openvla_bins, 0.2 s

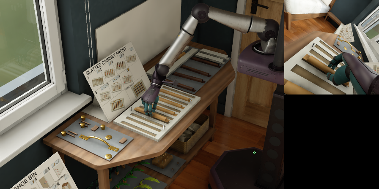R 51 95 2287, -1 85 53, -56 43 -71, 16, tips 16 33 124, 24 64 125, 6 64 124, -10 42 56, -22 42 51. Base. Camera 1382, -1 -83 -55

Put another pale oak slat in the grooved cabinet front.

129 132 130 129 129 128 3 128 128 128 128 128 128 128 128 128 128 128 128 128 128 128 128 128 128
